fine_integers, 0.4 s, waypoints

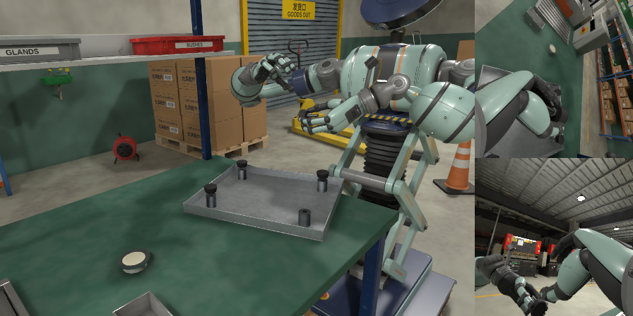R 471 -115 359, 11 89 -45, 51 34 79, 57, tips 15 11 124, 24 82 125, 6 83 125, -10 40 66. L 497 -34 267, 0 -98 -18, -85 -9 52, 29, tips 15 -24 124, 24 -68 125, 6 -67 125, -10 -42 56. Camera 1222 445 459, -65 -68 -33, -71 70 -4
47057,-11466,35926,-7558,-24151,-15316,5650,1507,1102,12435,2359,8239,12531,600,8265,12535,-1005,4023,6643,49712,-3369,26743,15819,-8784,7265,2864,1492,-2369,12416,2443,-6756,12527,591,-6711,12529,-1003,-4236,5630

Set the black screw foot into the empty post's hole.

47601,-8340,35924,-5176,-23464,-17010,5660,1522,1089,12434,2358,8174,12531,603,8205,12532,-1007,4023,6653,48584,-809,30993,13235,-7241,8214,1407,1654,-4534,11822,2244,-5640,12168,536,-5675,12118,-998,-4155,5679
